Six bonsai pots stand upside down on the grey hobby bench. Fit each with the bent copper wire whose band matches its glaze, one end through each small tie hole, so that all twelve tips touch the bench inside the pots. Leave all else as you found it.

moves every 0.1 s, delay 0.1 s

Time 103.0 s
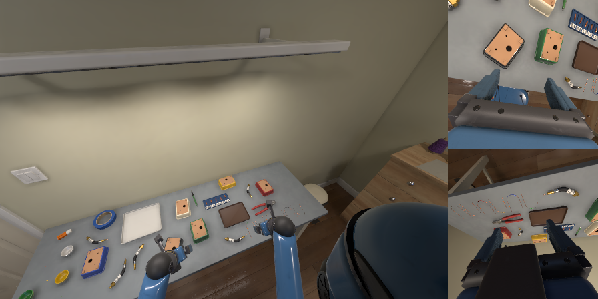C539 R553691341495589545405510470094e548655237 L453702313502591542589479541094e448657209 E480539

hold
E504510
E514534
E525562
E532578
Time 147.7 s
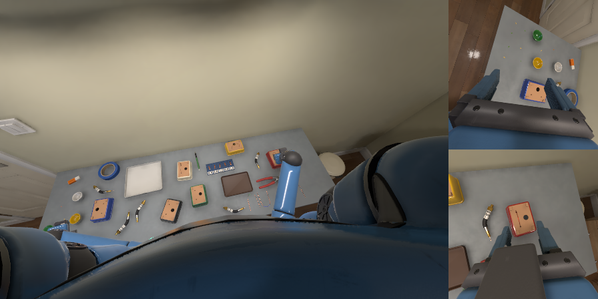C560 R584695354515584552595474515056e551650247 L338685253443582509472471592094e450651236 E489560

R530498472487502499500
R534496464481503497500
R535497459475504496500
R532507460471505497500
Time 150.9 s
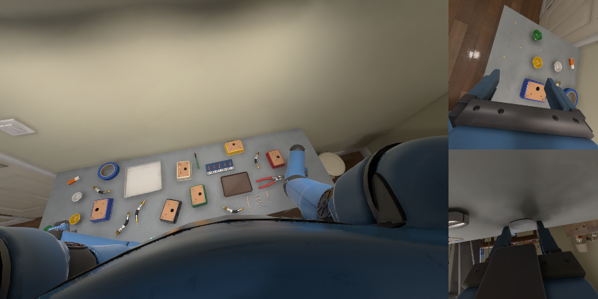C560 R610724314513570430598500519055e572642293 L338685253443582509472471592094e449651236 E489560

hold
hold
R500500500
hold
hold
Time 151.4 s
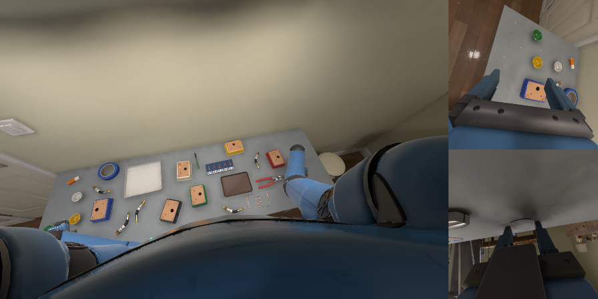C560 R610724314513570430598500519049e571642293 L338685253443582509472471592094e449651236 E489560

R500492500
R500484500501500500500
R500475500505499500500
R499468500508498500500
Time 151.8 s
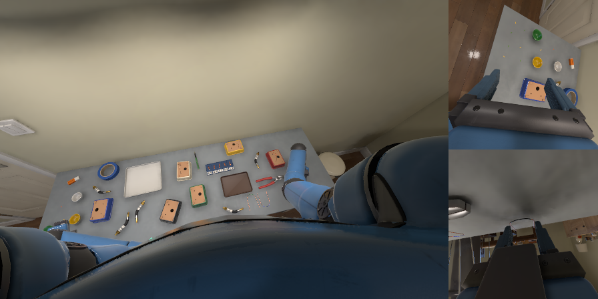C560 R609717314514573433598499519049e569645287 L338685253443582509472471592094e449651236 E489560

R496467505514496500500
R493469512520493501500
R489471519524490502500
R487474528527489502500
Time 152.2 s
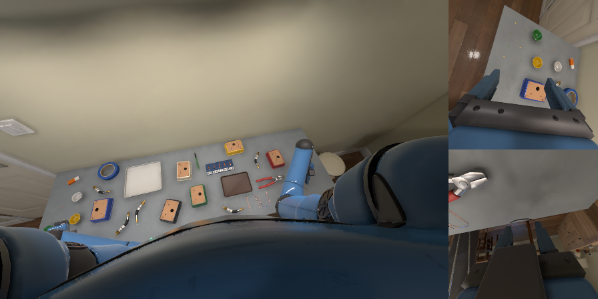C560 R607704319518589458596494528049e561650272 L338685253443582509472471592094e449651236 E489560

R485476536529488502500
R482480539531487502500
R478483540531487502500
R472485542531486501500
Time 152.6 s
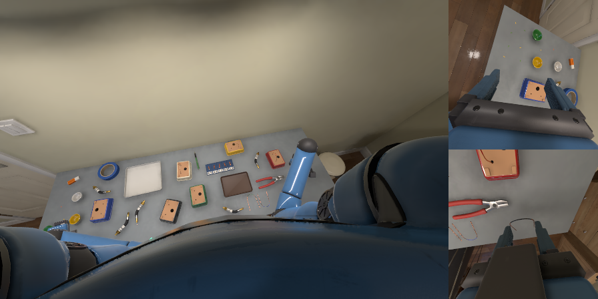C560 R599694335519598504590481540049e556651261 L338685253443582509472471592094e449651236 E489560

R464487542530486501500
R453491537527486501500
R445495531523486502500
R441498522517486502500
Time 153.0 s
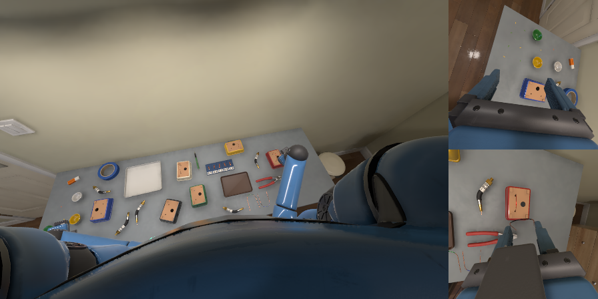C560 R579690351512588545581465548049e552651248 L338685253443582509472471592094e449651236 E489560

R441500513511487502500
R449501507506489503500
R461501504502491503500
R474501501500494502500
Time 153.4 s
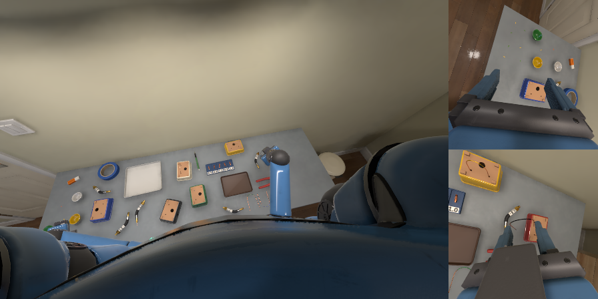C560 R558690355501583555573462556049e553650243 L338685253443582509472471592094e449651236 E489560

R485501500500496501500
R493501500
hold
hold
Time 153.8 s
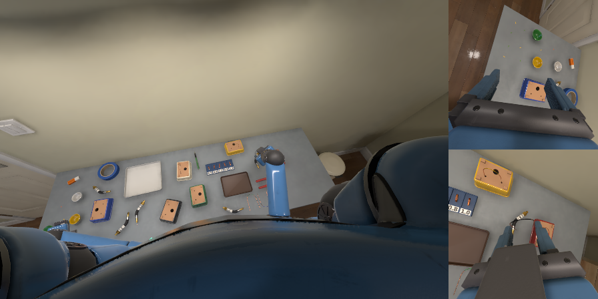C560 R553690355499583555571462559049e554650243 L338685253443582509472471592094e449651236 E489560

hold
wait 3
B500502500
B499509500
B498517500
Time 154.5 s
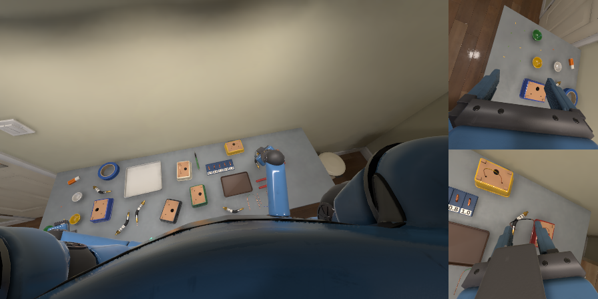C560 R553691355498583555572463559049e553650243 L337685253443582508472471592094e448651236 E489560

B498525500
B497532500
B497538500
B496543500
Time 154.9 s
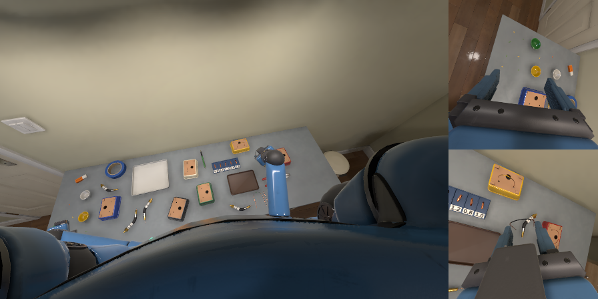C560 R553690355498583555572462559049e554650243 L338685253443582509472471592094e449651236 E489560

B496547500
B495549499
B495550499
B495550500
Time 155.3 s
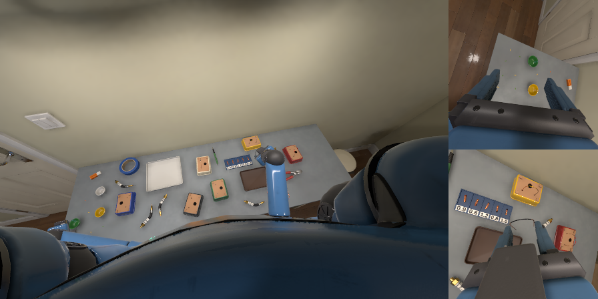C560 R553690355498583555572462559049e554650243 L338685253443582509472471592094e449651236 E489560

B496549500
B496546500
B496542500
B497536500
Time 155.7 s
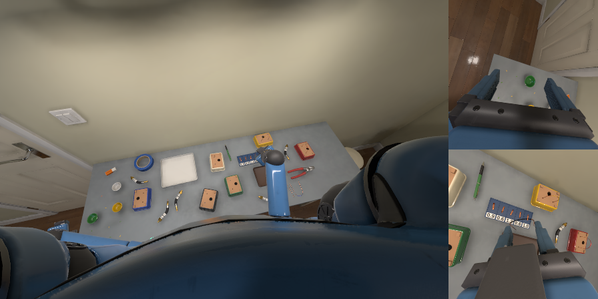C560 R554690355499583555571462559049e555650243 L338686253443582509472471592094e450651236 E489560

B497530500
B498523500
B499515500
B499507500
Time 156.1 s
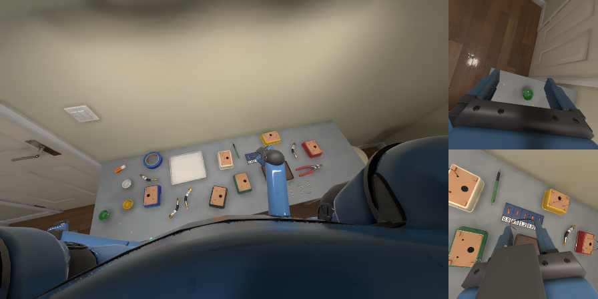C560 R554690355499583555571462559049e555650244 L338686253443582509472471592094e450651236 E489560

hold
hold
hold
hold
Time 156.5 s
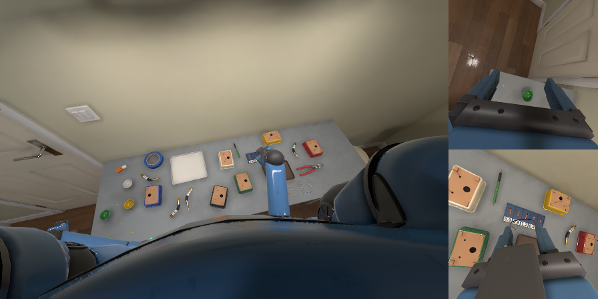C560 R553690355498583555572462559049e553650243 L337685253443582509472471592094e448651236 E489560

hold
R491500498500499499500
R483501496500497499500
R471503494499494500500
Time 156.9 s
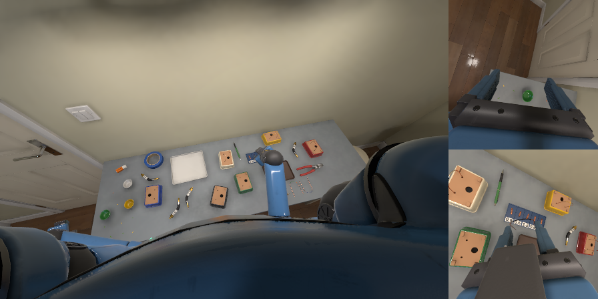C560 R550691354498583555570462560049e555650242 L338685253443582509472471592094e449651236 E489560

R461504492498491502500
R451504489497488504500
R443505484497486506500
R441505478497485507500
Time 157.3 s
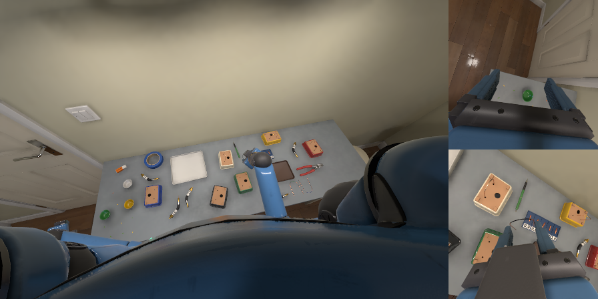C560 R529693349485585551560467573049e558650242 L338685253443582509472471592094e449651236 E489560

R444505473497485507500
R446503468497485508500
R450503463496485509500
R458503455494484511500
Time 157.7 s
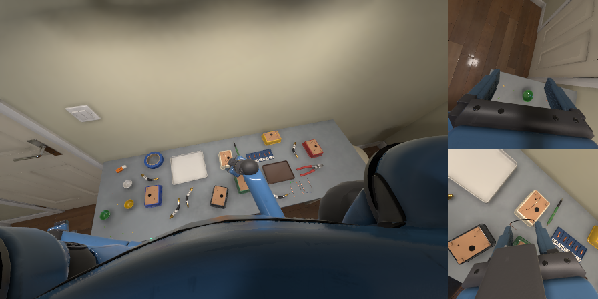C560 R506694336466585541546477586049e563649240 L338685253443582509472471592094e449651236 E489560

R467503447492482514500
R479505441492481517500
R488507441492482519500
R495511456494487516500
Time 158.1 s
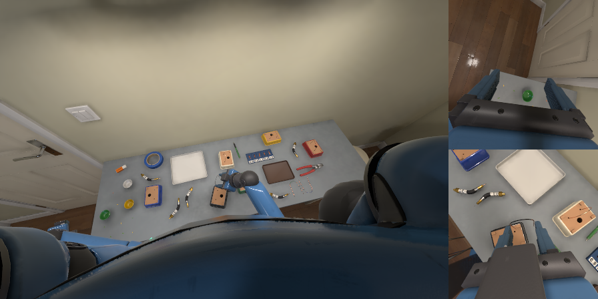C560 R496697311439577519524495597049e569646229 L338685253443582509472471592094e449651236 E489560

R498515474497492511500
R499515488499496506500
R500511497
R500506501
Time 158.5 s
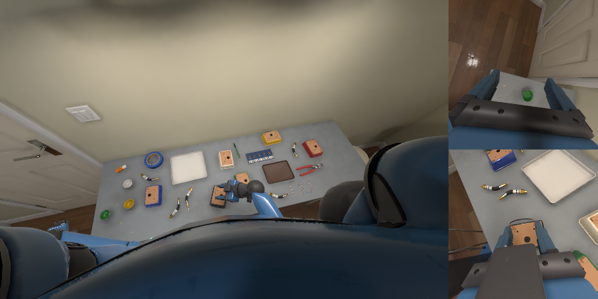C560 R495703304430571512517500598049e568644226 L338685253443582509472471592094e449651236 E489560

R500503501
hold
hold
hold
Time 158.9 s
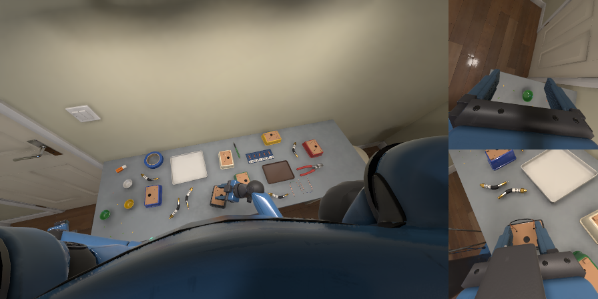C560 R495704304430571512517500598049e568644226 L338685253443582509472471592094e449651236 E489560

hold
hold
R500500500500501498500
R501500499500501496500
R501501499
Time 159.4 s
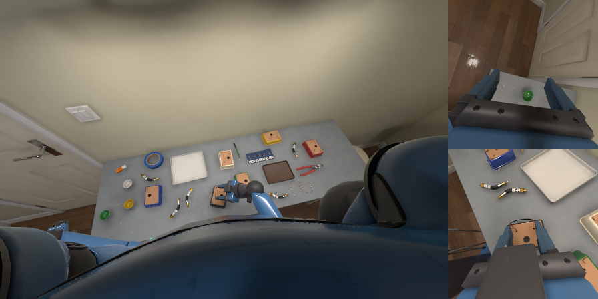C560 R495704304432572513518500598049e569644226 L338685253443582509472471592094e449651236 E489560

R500503500499500499500
R500504500
R500503500
R500503500
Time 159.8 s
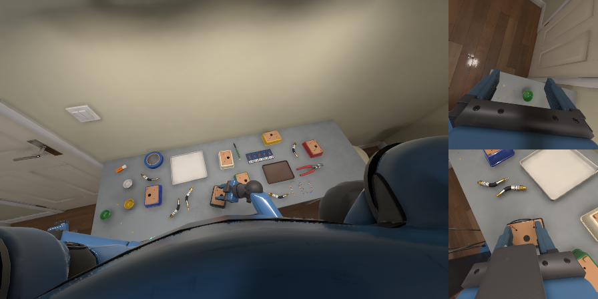C560 R495705304433573512518500598049e569645227 L338685253443582509472471592094e449651236 E489560

R500503500
hold
hold
hold
